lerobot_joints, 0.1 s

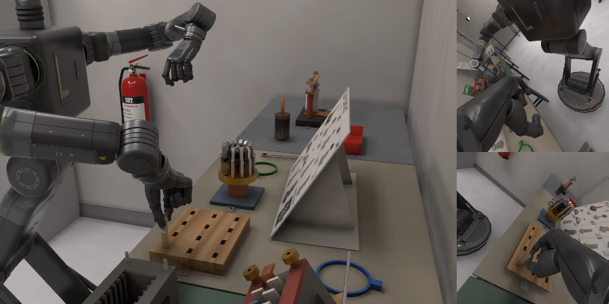R joints 95 80 -108 98 125 -60 -71, 383 -368 992, 0 0 -100, 25 97 0, 3, tips 15 34 124, 16 60 125, 6 44 71, -10 40 63, -21 40 57. L joints 91 54 -75 108 129 -89 -62, 338 169 1152, 0 0 -100, 51 86 0, 30, tips 16 -16 107, 16 -78 108, 6 -43 74, -10 -40 66, -21 -39 59. Torso joints 377. Base. Camera 554 -1136 1430, -5 93 -36, 100 5 -1
{"right_j1.pos": 94.8, "right_j2.pos": 80.5, "right_j3.pos": -108.1, "right_j4.pos": 98.3, "right_j5.pos": 124.8, "right_j6.pos": -59.9, "right_j7.pos": -71.3, "right_grip.pos": 3, "right_thumb_x.pos": 15.0, "right_thumb_y.pos": 33.8, "right_thumb_z.pos": 123.7, "right_index_x.pos": 15.6, "right_index_y.pos": 60.3, "right_index_z.pos": 124.7, "right_middle_x.pos": 6.4, "right_middle_y.pos": 43.9, "right_middle_z.pos": 71.1, "right_ring_x.pos": -10.1, "right_ring_y.pos": 39.8, "right_ring_z.pos": 63.2, "right_little_x.pos": -21.1, "right_little_y.pos": 39.5, "right_little_z.pos": 56.8, "left_j1.pos": 91.2, "left_j2.pos": 54.3, "left_j3.pos": -74.9, "left_j4.pos": 107.8, "left_j5.pos": 129.1, "left_j6.pos": -88.5, "left_j7.pos": -62.4, "left_grip.pos": 31, "left_thumb_x.pos": 16.2, "left_thumb_y.pos": -16.3, "left_thumb_z.pos": 106.9, "left_index_x.pos": 16.5, "left_index_y.pos": -78.1, "left_index_z.pos": 107.8, "left_middle_x.pos": 6.1, "left_middle_y.pos": -43.5, "left_middle_z.pos": 74.0, "left_ring_x.pos": -9.7, "left_ring_y.pos": -40.3, "left_ring_z.pos": 66.1, "left_little_x.pos": -21.4, "left_little_y.pos": -38.9, "left_little_z.pos": 59.4, "t1.pos": 376.8, "forward.pos": 0.0, "left.pos": 0.0, "turn_left.pos": 0.0}

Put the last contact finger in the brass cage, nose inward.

{"right_j1.pos": 97.7, "right_j2.pos": 80.7, "right_j3.pos": -108.7, "right_j4.pos": 99.0, "right_j5.pos": 124.6, "right_j6.pos": -61.3, "right_j7.pos": -69.4, "right_grip.pos": 0, "right_thumb_x.pos": 16.2, "right_thumb_y.pos": 49.4, "right_thumb_z.pos": 118.6, "right_index_x.pos": 17.9, "right_index_y.pos": 45.4, "right_index_z.pos": 119.6, "right_middle_x.pos": 6.4, "right_middle_y.pos": 43.9, "right_middle_z.pos": 68.8, "right_ring_x.pos": -10.1, "right_ring_y.pos": 39.9, "right_ring_z.pos": 61.0, "right_little_x.pos": -20.6, "right_little_y.pos": 40.0, "right_little_z.pos": 54.9, "left_j1.pos": 89.9, "left_j2.pos": 54.3, "left_j3.pos": -74.1, "left_j4.pos": 108.0, "left_j5.pos": 128.4, "left_j6.pos": -88.5, "left_j7.pos": -62.5, "left_grip.pos": 31, "left_thumb_x.pos": 16.2, "left_thumb_y.pos": -16.1, "left_thumb_z.pos": 106.9, "left_index_x.pos": 16.5, "left_index_y.pos": -78.2, "left_index_z.pos": 107.8, "left_middle_x.pos": 6.1, "left_middle_y.pos": -43.4, "left_middle_z.pos": 73.2, "left_ring_x.pos": -9.7, "left_ring_y.pos": -40.3, "left_ring_z.pos": 66.2, "left_little_x.pos": -21.5, "left_little_y.pos": -38.9, "left_little_z.pos": 59.8, "t1.pos": 381.3, "forward.pos": 0.1, "left.pos": 0.0, "turn_left.pos": 0.0}
